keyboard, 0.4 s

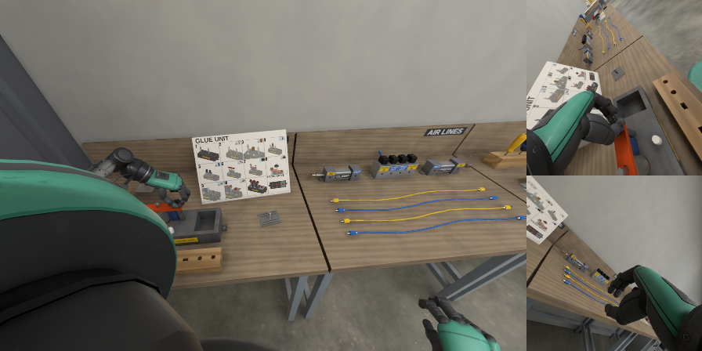R 343 483 120, 31 71 64, 12 -69 71, 19, tips 15 30 124, 24 64 125, 6 64 125, -10 40 66, -22 39 59. L -304 505 456, -1 100 0, -96 0 -27, 0, tips 28 -44 119, 23 -57 123, 6 -61 124, -10 -41 57, -22 -42 51. Base. Head 34 40. Camera 667, 0 64 77, 100 0 0

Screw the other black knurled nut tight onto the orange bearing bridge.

L> q20 z37 thumb -4 26 4 index 1 -12 2 middle 1 -12 2 ring 0 1 7 little 0 2 6
